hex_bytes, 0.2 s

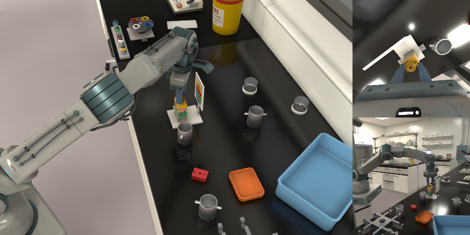R 10 825 892, -2 100 2, -24 1 -97, 37. Camera 937, 0 72 69, 100 1 0

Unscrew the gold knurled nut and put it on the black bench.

7F97FB80780F807DAFAAD
